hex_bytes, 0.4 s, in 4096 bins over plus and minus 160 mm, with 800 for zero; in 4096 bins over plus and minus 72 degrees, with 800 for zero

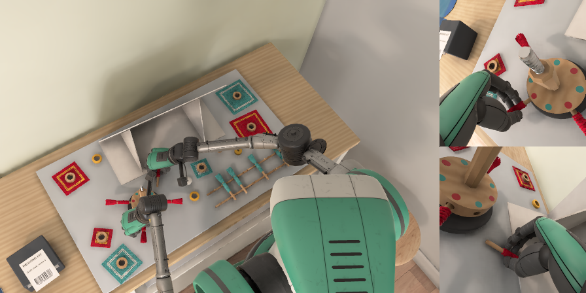R -99 1436 665, -2 100 9, -100 -3 3, 8, tips 15 35 125, 24 58 126, 7 58 125, -10 42 58, -22 41 53. L -134 1403 463, 29 96 0, 96 -29 5, 8, tips 15 -34 125, 24 -56 125, 6 -56 125, -10 -43 56, -22 -42 51. Base. Camera 2261, 7 88 47, 100 -8 0

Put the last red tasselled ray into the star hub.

7F58257197F3805801FFF8008008008008008008008008008008007F17FF7FF7E8800800800800800800FFF7EE8038018008008007FB7F4801800800800800800800800800800
